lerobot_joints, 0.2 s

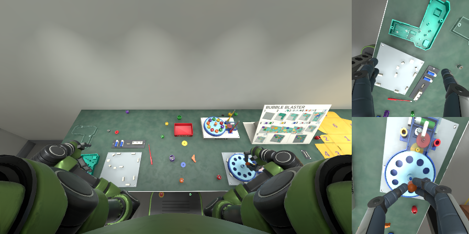R joints 57 -13 135 39 -107 120, 283 -420 859, -4 -1 -100, -94 -34 4, 10, tips 0 -13 145, 12 12 147, -12 16 146. L joints 58 -6 138 24 -98 153, 297 481 913, 1 0 -100, 94 34 1, 126, tips 0 75 145, 12 -74 147, -12 -74 147. Torso joints 569. Base. Head 0 54. Camera 104 0 1565, 58 0 -81, 0 -100 0
{"right_j1.pos": 57.0, "right_j2.pos": -13.1, "right_j3.pos": 134.8, "right_j4.pos": 38.7, "right_j5.pos": -107.3, "right_j6.pos": 120.1, "right_grip.pos": 8, "right_thumb_x.pos": 0.0, "right_thumb_y.pos": -12.9, "right_thumb_z.pos": 145.3, "right_index_x.pos": 11.5, "right_index_y.pos": 12.3, "right_index_z.pos": 146.6, "right_middle_x.pos": -11.5, "right_middle_y.pos": 15.9, "right_middle_z.pos": 146.2, "left_j1.pos": 57.9, "left_j2.pos": -5.9, "left_j3.pos": 138.1, "left_j4.pos": 23.9, "left_j5.pos": -97.6, "left_j6.pos": 152.7, "left_grip.pos": 100, "left_thumb_x.pos": 0.0, "left_thumb_y.pos": 75.2, "left_thumb_z.pos": 145.4, "left_index_x.pos": 11.5, "left_index_y.pos": -74.1, "left_index_z.pos": 146.5, "left_middle_x.pos": -11.5, "left_middle_y.pos": -74.1, "left_middle_z.pos": 146.5, "t1.pos": 569.1, "forward.pos": 0.0, "left.pos": 0.0, "turn_left.pos": 0.0, "pan.pos": 0.0, "tilt.pos": 54.4}

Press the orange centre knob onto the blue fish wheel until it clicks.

{"right_j1.pos": 57.0, "right_j2.pos": -13.1, "right_j3.pos": 134.6, "right_j4.pos": 38.7, "right_j5.pos": -107.2, "right_j6.pos": 119.9, "right_grip.pos": 0, "right_thumb_x.pos": 0.0, "right_thumb_y.pos": -5.5, "right_thumb_z.pos": 142.4, "right_index_x.pos": 11.5, "right_index_y.pos": 5.8, "right_index_z.pos": 144.1, "right_middle_x.pos": -11.5, "right_middle_y.pos": 9.2, "right_middle_z.pos": 143.8, "left_j1.pos": 57.8, "left_j2.pos": -5.9, "left_j3.pos": 138.1, "left_j4.pos": 23.9, "left_j5.pos": -97.6, "left_j6.pos": 152.7, "left_grip.pos": 100, "left_thumb_x.pos": 0.0, "left_thumb_y.pos": 75.2, "left_thumb_z.pos": 145.4, "left_index_x.pos": 11.5, "left_index_y.pos": -74.1, "left_index_z.pos": 146.5, "left_middle_x.pos": -11.5, "left_middle_y.pos": -74.1, "left_middle_z.pos": 146.5, "t1.pos": 569.1, "forward.pos": 0.0, "left.pos": 0.0, "turn_left.pos": 0.0, "pan.pos": 0.0, "tilt.pos": 54.4}
